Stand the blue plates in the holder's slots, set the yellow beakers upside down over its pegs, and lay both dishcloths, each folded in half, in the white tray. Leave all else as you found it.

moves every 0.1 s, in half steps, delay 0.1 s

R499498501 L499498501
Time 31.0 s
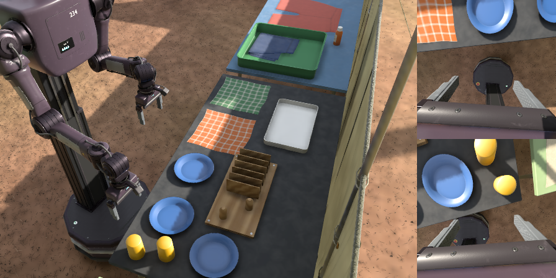C544 R420777451500600500446500416110e349724507 L433761557500600500446500416110e373728619

B503500501
B510501505
B519502509
L506502500 B528504513
B536505517
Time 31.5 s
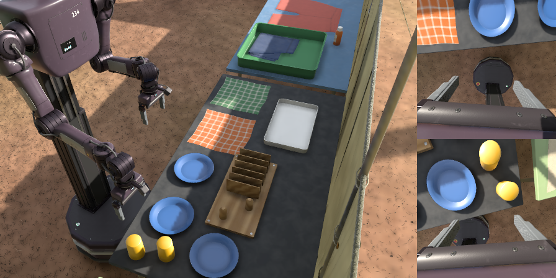C544 R427777450500600500448500415110e354724505 L438760556500600500448500415110e376728617

B542505520
B546506521
B548506522
B548506523
B546506522
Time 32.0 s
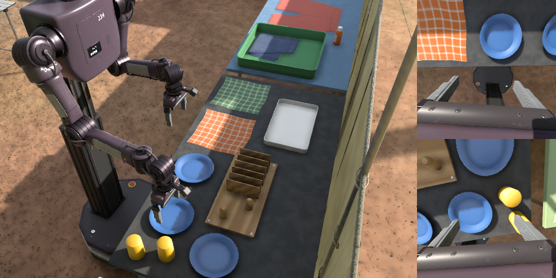C544 R461777447500600500455500411110e381724496 L463761553500600500455500411110e395728610

B542506520
B537505518
B531504515
B523503510
B513501506
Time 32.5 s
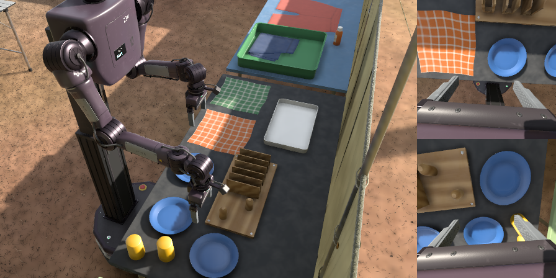C544 R489777447500600500461500408110e407724491 L484761553500600500461500408110e412728605

hold
hold
hold
hold
hold
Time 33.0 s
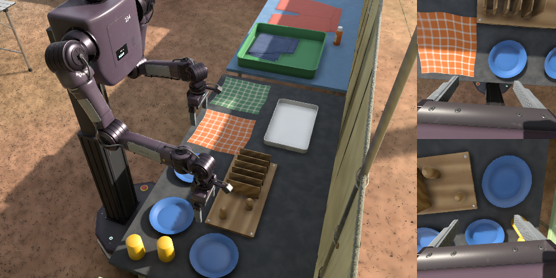C544 R490777447500600500462500408110e410724490 L485760553500600500461500408110e415728604

hold
hold
hold
hold
hold
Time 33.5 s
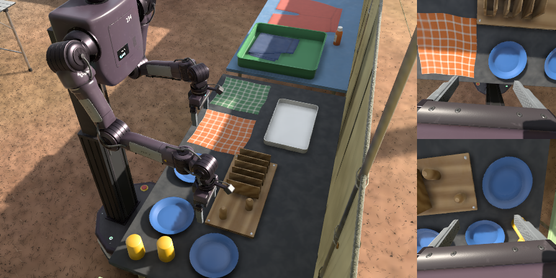C544 R491777447500600500462500408110e411724490 L486761553500600500462500408110e415728604

R499498504494498500460 L500498500499496499460
R498496507490494498460 L501496499496492496460
R493494513483490500460 L501492496490486493460
R488492517476488498500 L499488496487480490460
R486490522472484497500 L497486494486476489460
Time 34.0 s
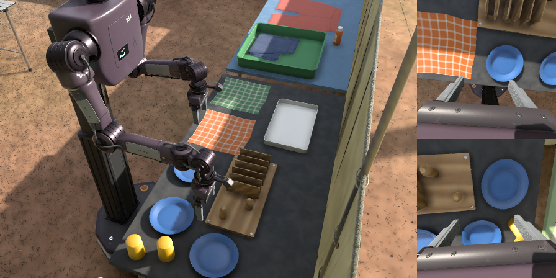C544 R490776449500599490467491406105e407725488 L486759552504600495469497405082e414728605

R483488528470482498460 L497488494483474488460
R480488531467480498460 L496492496480474486464
R477488531467480498460 L494494497478476486500
R473488535469480500470 L490496498476478487500
R470488538470478501500 L486500500476478487500
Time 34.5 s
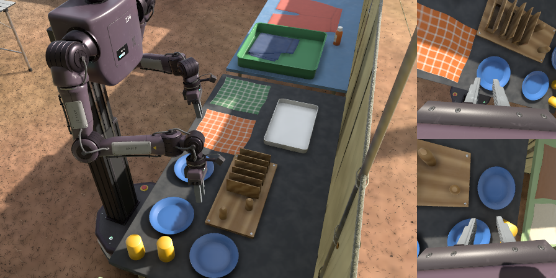C544 R485773456507592461483463409033e392724475 L485757551519596480491482402024e409726616

R464488541470478501500 L483502503475480488500
R460488545472478500500 L482506504470482490500
R454488548473476501500 L479508504468484493500
R448488547472476502500 L476510504468486493500e446454542
R444488546472476502500 L474514505468488495500e444454529
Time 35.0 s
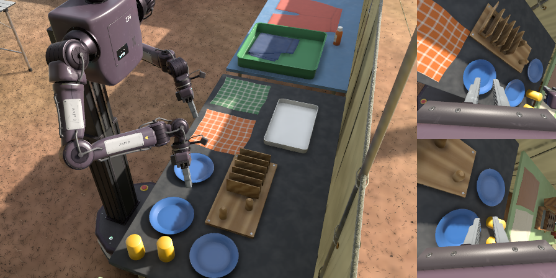C544 R474770468517578439502438421024e391710453 L481759551532586460506456410024e400717635

R441488549475474503500 L473516507467490498500
R437490550477472503500 L473518507465492501500
R432490547477472503500 L472518505465496504500
R432492544479470501500 L473520504466498505500
R432494542482468501500 L475520503466498508500
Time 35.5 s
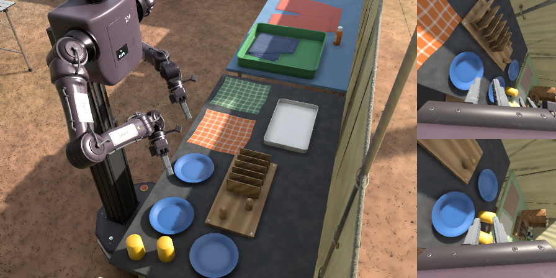C544 R456768480533562429521422441024e404697443 L473763552535570438513430429024e387705641

R437496530486470500500 L477518503469500508500
R445500521490472498500 L480514503473500510500
R459502512493478498500 L486510500480500508500
R474500508496486499500 L490508498489502506500
R490500504500492500500
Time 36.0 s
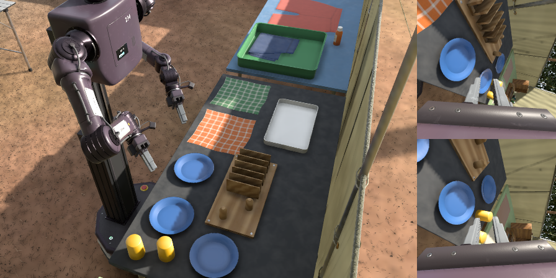C544 R441768486551554434533416457024e416693445 L468768552531555423519417448024e387703644

R497500500500498500500
R499498501 L499498501499500499500
hold
hold
R499500501
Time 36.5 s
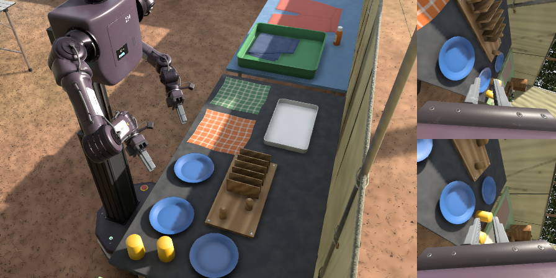C544 R440768486553554435534416457024e417693445 L468768553530554422519416449024e388703644

hold
R499502501 L499502501
R499510501e500510500 L499510501e500512497
R499522501e499524499 L497522500e499526499
R497534500e499536499 L497534500e500538500
R499544499e500540500 L499544501e501544499
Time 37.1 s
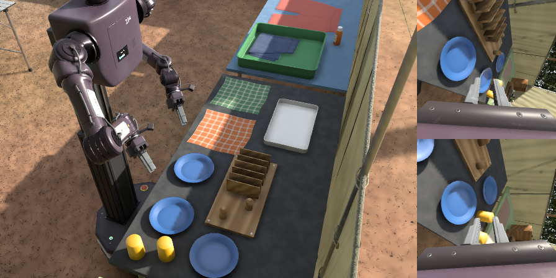C544 R440771486553554435534416457024e417695445 L468771553530554422519416449024e388706644

R500552500e504544504 L499552501e503546497
R499546501e503544503 L500548500e503544497
R497540503e500540500 L500540500e501542499
R499538501e500538500 L497536500e500540500
R499540501e500540500 L497538500e500540500
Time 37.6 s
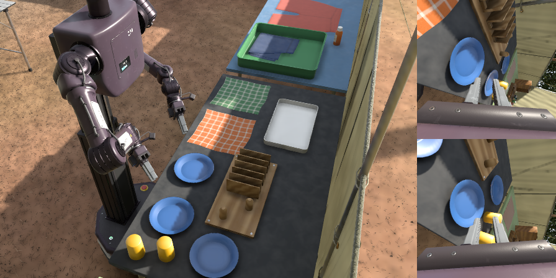C544 R440784486553554435534416457024e417707446 L468784552530554422519416449024e388718644

R499536501e499538499 L499538501e501540501
R499536501e499538499 L499538501e501540501
R499538499e499538499 L499538501e500540500
R497538500e500538500 L497538500e500540500
R499540501e500540500 L497538500e500540500
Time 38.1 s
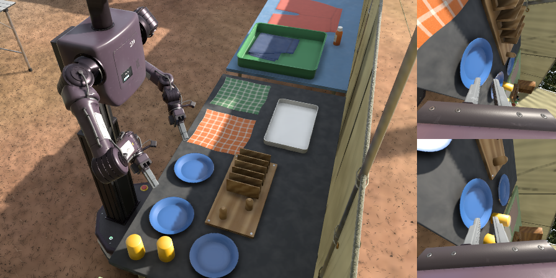C544 R440795486553554435534416457024e417718446 L468795553530554422519416449024e388729644

R499540501e500540500 L499538501e500542500
R499538501e499540499 L499538501e500542500
R499538501e499540499 L499538501e500542500
R499534501e497538497 L499536501e500540500
R497524500e497532494 L499526501e499534501
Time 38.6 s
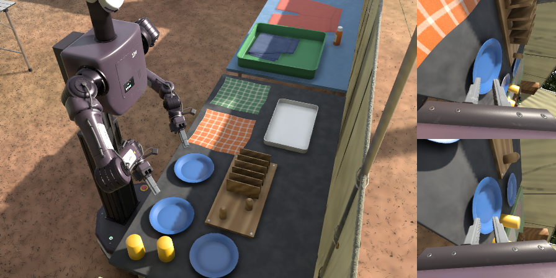C544 R440805486553554435534416457024e417730446 L468805552530554422519416449024e388740644

R497512500e499518496 L499512501e499520501
Le501506501
R500500500
hold
hold
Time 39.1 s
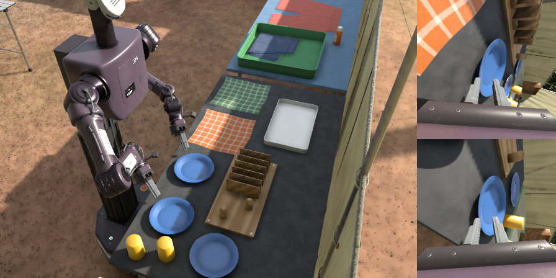C544 R440809486553554435534416457024e417734445 L468809553530554422519416449024e387744644

L499500499
R504508496
R511516489
R516522482
R517526480
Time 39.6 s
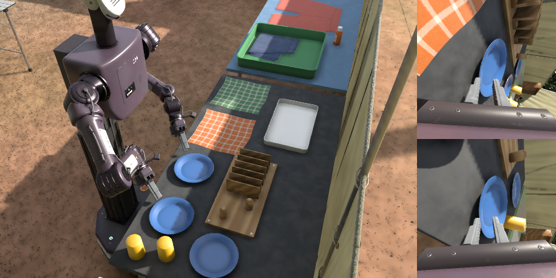C544 R442812484553554435534416458024e417733445 L468809552530554422519416449024e388745644

R514522483
R509514489
hold
hold
R500500500500500500476
hold
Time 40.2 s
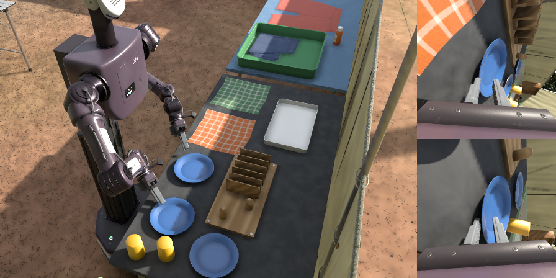C544 R445816481553554435534416458024e419732445 L468809552530554422519416449024e387745644

hold
hold
hold
hold
R497500500
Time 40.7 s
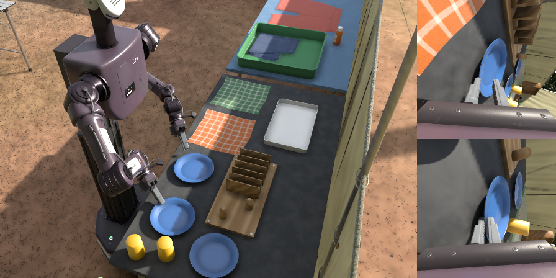C544 R445816481553554434533416458007e419733445 L468809552530554422519416449024e388745644

R497492500
R499480501
R501466504
R504452507506500500500
R517444514513502496500
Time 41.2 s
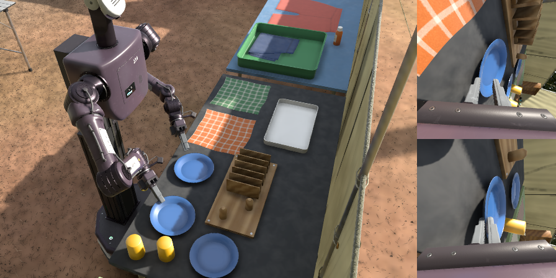C544 R446811481553553434533415458005e417731444 L468809552530554422519416449024e388745644

R532440519517504489500
R545442529521506485500
R556446537526506483500
R562448543529506481500
R566448547529506481500
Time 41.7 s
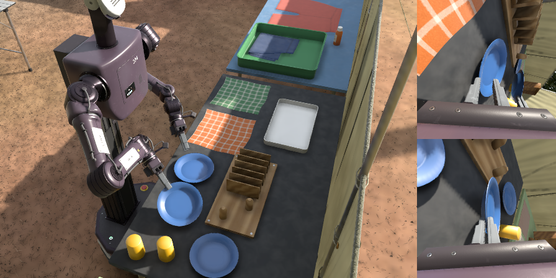C544 R454798486555560442526421444004e413725439 L468809552530554422519416449024e387745644

R572448550530506482500
R573448552530506482500
R576448552531504481500
R579448555531502481500
R580450556530502482500
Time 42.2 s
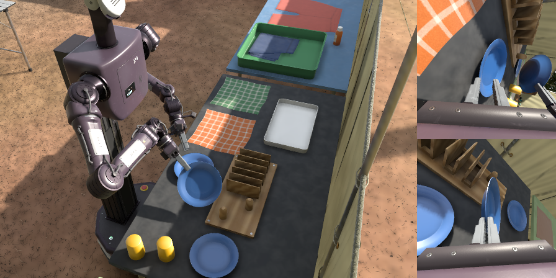C544 R476783500563565458508441420004e412729440 L468809552530554422519416449024e387745644

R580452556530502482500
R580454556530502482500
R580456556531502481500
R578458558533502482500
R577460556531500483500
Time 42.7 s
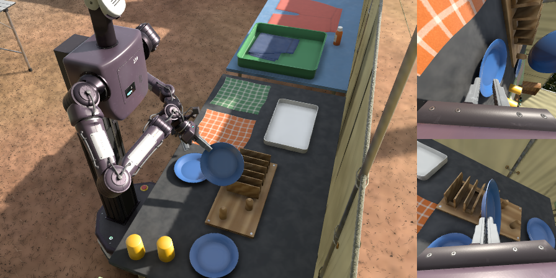C544 R498770515573564475498466406004e416740449 L468809552530554422519416449024e387745644

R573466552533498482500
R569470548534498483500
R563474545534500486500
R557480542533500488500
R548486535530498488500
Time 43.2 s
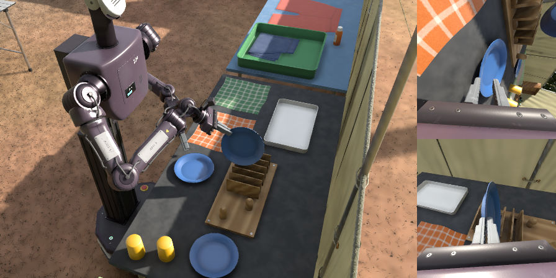C544 R519761529581558495495498400003e419751464 L468809552530554422519416449024e387745644

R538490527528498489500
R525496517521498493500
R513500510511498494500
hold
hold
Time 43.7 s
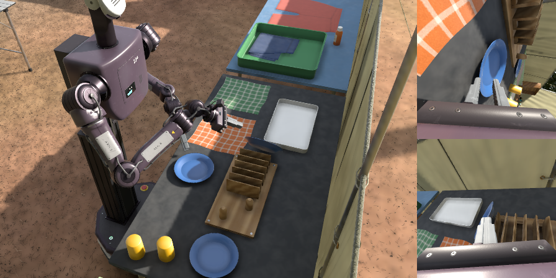C544 R528759535586551508497520402000e418757472 L468809553530554422519416449024e387744644

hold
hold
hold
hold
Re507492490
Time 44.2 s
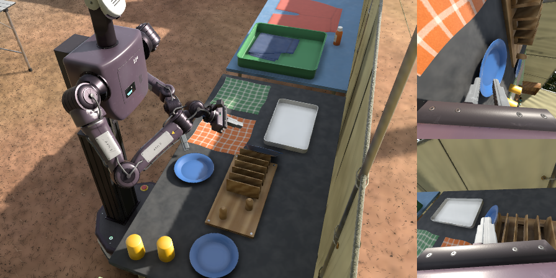C544 R528759535586551508497520402000e418757472 L468809553530554422519416449024e387745644

Re513484482
R499498499500500500524e513482482
R504504499503502503500e508494500
R511512497506504509500e504508521
R516526499508508514500e505518540
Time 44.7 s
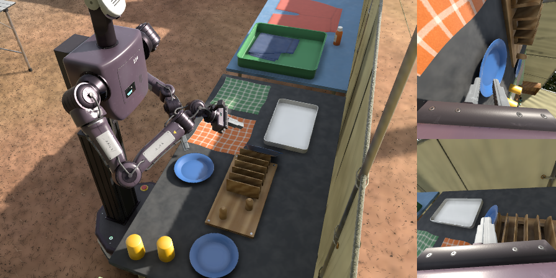C544 R530760535585552508496521402005e420754469 L468809552530554422519416449024e387744644

R521538499512512519500
R521544502514516523500
R518550502515518524500
R511550503517518526500
R507548504517520526500
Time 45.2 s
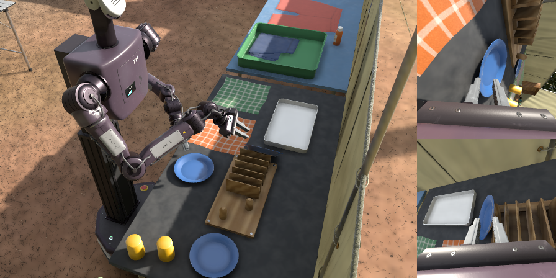C544 R536772535574567504478530407024e422759483 L468809553530554422519416449024e387745644

R506542506515522524500
R504538507514520523500
R501530507514518523500
R500524506512516519500
R500516506508512514500
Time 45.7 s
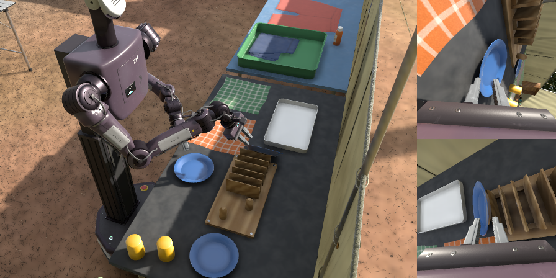C544 R537783537557582503454535419024e425760498 L468809553530554422519416449024e387744644

R499510501506508509500
R497502500503504503500
hold
R497496500500500500500
R499498499
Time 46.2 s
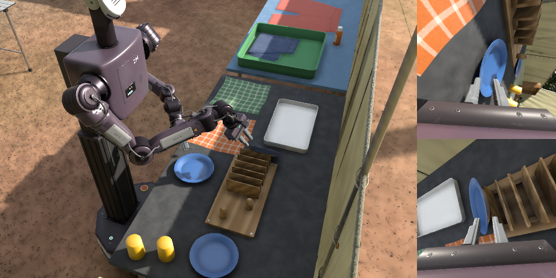C544 R537785538553585503448535422024e427759502 L468809553530554422519416449024e387744644

hold
R503504497
R509510497
R513518499e516490496
R516524499500502500500
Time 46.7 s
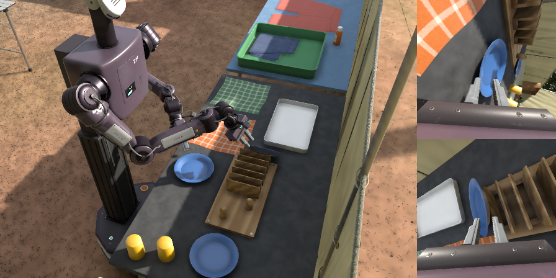C544 R539787538552585503448535422024e428758503 L468809553530554422519416449024e387744644

R517526497
R514522500e516488496
R508516500e514490495
R503510497e509494497
Re504498501
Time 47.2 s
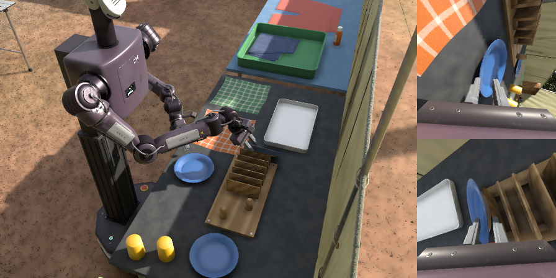C544 R543793538552585503447535423024e432755501 L468809553530554422519416449024e387744644

R499500499
hold
R497498500
R497498500500500500476
hold
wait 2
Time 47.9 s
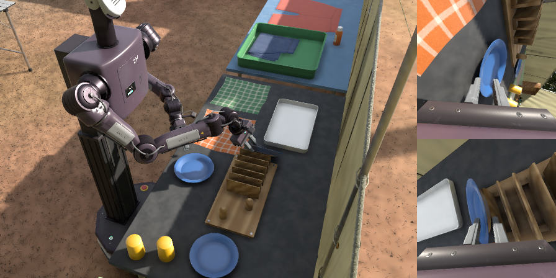C544 R544794538552585503447535423024e432755501 L468809553530554422519416449024e387744644

hold
hold
R499494499
R497486500
R496474499
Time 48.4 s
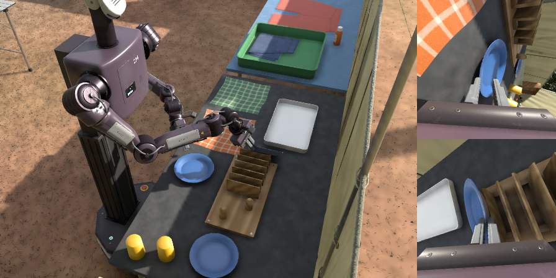C544 R544794538552585502447535423006e432755501 L468809553530554422519416449024e387744644

R494460500500498500500
R492446500497498500500
R487434498489502500500
R482430498480504500500
R475432497473504498500
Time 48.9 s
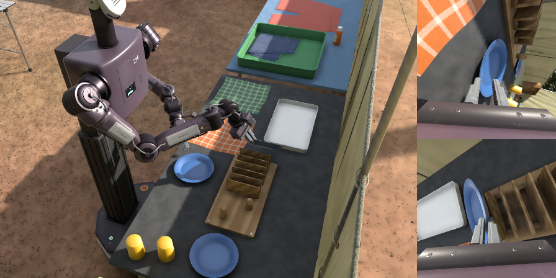C544 R542782537551586499447531421006e433754502 L468809553530554422519416449024e387744644

R472436494467504498500
R470440493465504498500
R473446493466506497500
R475454494466506497500
R477458494465504498500
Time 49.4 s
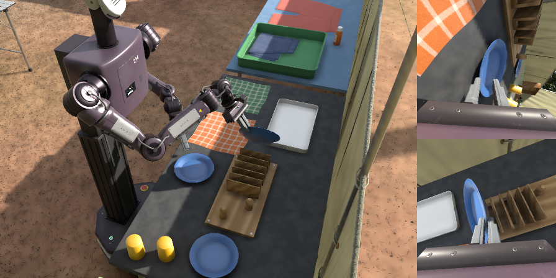C544 R535766536552581471443507418006e441747496 L468809553530554422519416449024e387744644

R482466498463504497500
R486474500465506495500
R489482500469506497500
R490488501475504497500
R494492500480502497500
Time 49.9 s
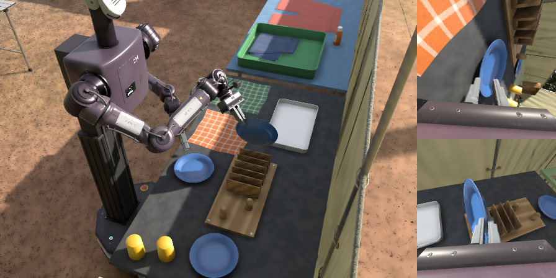C544 R531758536552565444439482423006e449737496 L468809553530554422519416449024e387744644

R497494500486502497500
hold
hold
hold
hold
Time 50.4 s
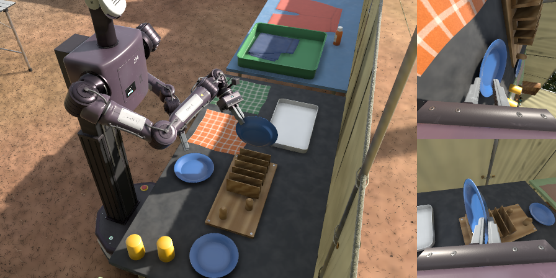C544 R531757536551558437438475426006e451734497 L468809553530554422519416449024e387744644

R496498499
R493498498
R494498500499500499500
hold
hold
hold
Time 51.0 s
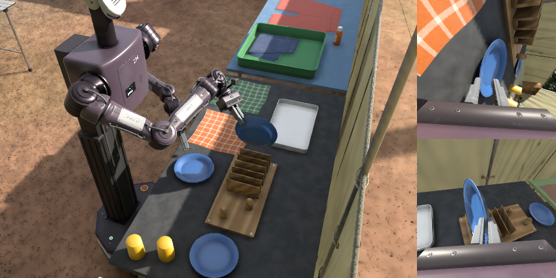C544 R531757536552557436438474426006e451734497 L468809553530554422519416449024e387744644

R499506496497502500500
R499516493496502501500
R499532493496502501500
R497548494496502501500
R497558497496502501500
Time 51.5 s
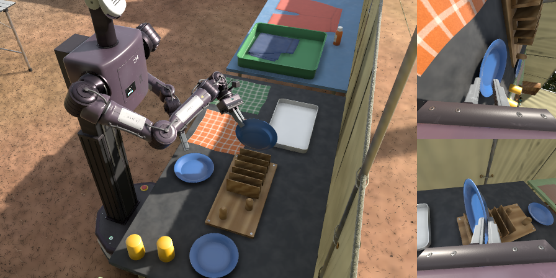C544 R531761535550557434437472428006e451734498 L468809553530554422519416449024e387744644

R499560499
R497556500
R497550500
R496538499
R496526499
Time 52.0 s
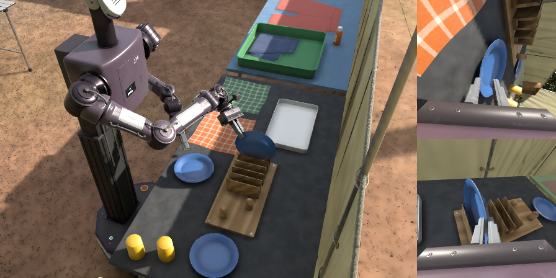C544 R531777535549556433437470429006e449737501 L468809553530554422519416449024e387744644

R497514497
R497506497
R497502497
hold
hold
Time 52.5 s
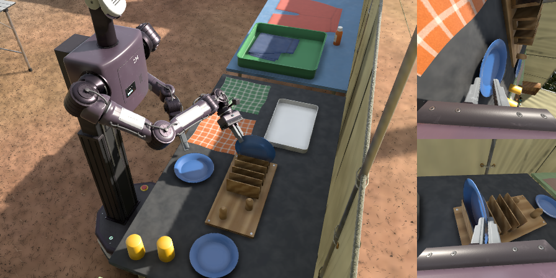C544 R531782535549556433436471429006e449738501 L468809553530554422519416449024e387744644

L502506490
L507514482
L510520473
L510524470
L509520477
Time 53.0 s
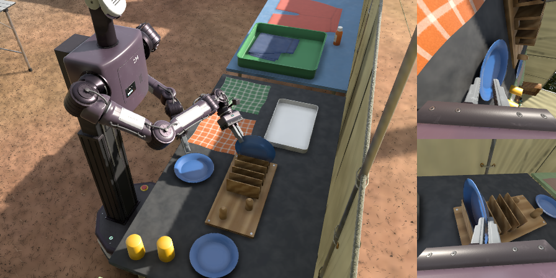C544 R531782535549556433436471429006e449738501 L470812549530554421519416450024e389748642

L504516484
L502508490
hold
hold
R496498499500500500518 L497500497500500500476
